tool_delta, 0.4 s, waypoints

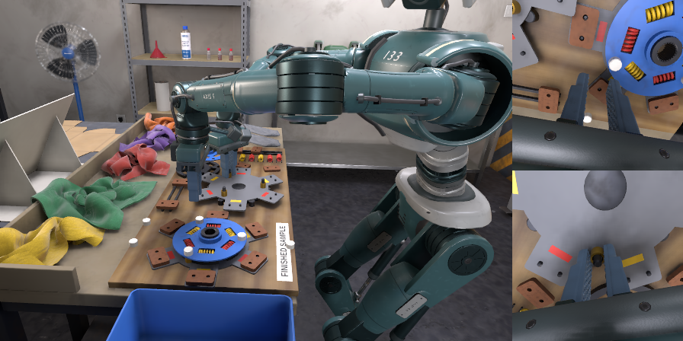R -68 407 907, 0 100 0, -68 0 -73, 15. L -125 359 687, -1 100 0, -4 0 -100, 22. Base. Camera 455, 1 40 91, 100 -2 0

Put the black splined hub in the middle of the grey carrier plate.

R500500490500500501514 L500501500500500499500 B500500500
